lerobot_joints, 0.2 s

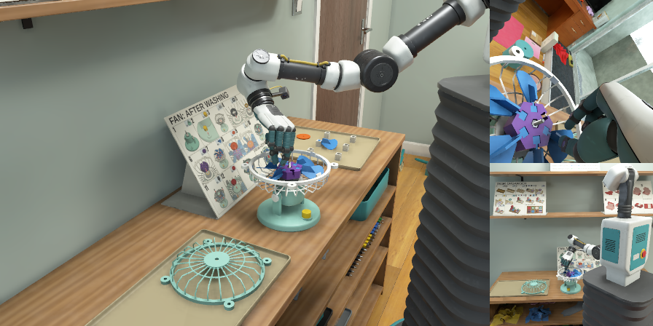R joints 47 2 54 52 -110 -111, 544 -106 176, 12 27 -95, -51 84 18, 2, tips 15 35 124, 16 59 126, 6 44 72, -10 40 64, -22 40 58. Torso joints 455. Base. Camera 779 893 627, -13 -90 -41, -99 16 -2
{"j1.pos": 47.3, "j2.pos": 1.9, "j3.pos": 53.9, "j4.pos": 51.5, "j5.pos": -110.3, "j6.pos": -111.2, "grip.pos": 2, "thumb_x.pos": 15.0, "thumb_y.pos": 34.9, "thumb_z.pos": 124.4, "index_x.pos": 16.0, "index_y.pos": 59.4, "index_z.pos": 125.7, "middle_x.pos": 6.2, "middle_y.pos": 44.3, "middle_z.pos": 72.4, "ring_x.pos": -10.2, "ring_y.pos": 40.3, "ring_z.pos": 63.9, "little_x.pos": -21.8, "little_y.pos": 40.0, "little_z.pos": 58.5, "t1.pos": 455.4, "forward.pos": 0.0, "left.pos": 0.0, "turn_left.pos": 0.0}

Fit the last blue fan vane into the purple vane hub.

{"j1.pos": 44.7, "j2.pos": 4.3, "j3.pos": 60.5, "j4.pos": 52.9, "j5.pos": -110.2, "j6.pos": -104.8, "grip.pos": 2, "thumb_x.pos": 15.2, "thumb_y.pos": 35.5, "thumb_z.pos": 124.5, "index_x.pos": 15.7, "index_y.pos": 58.7, "index_z.pos": 125.8, "middle_x.pos": 6.2, "middle_y.pos": 44.3, "middle_z.pos": 74.2, "ring_x.pos": -10.3, "ring_y.pos": 40.3, "ring_z.pos": 65.2, "little_x.pos": -21.2, "little_y.pos": 39.5, "little_z.pos": 59.1, "t1.pos": 455.4, "forward.pos": 0.1, "left.pos": 0.1, "turn_left.pos": 0.0}
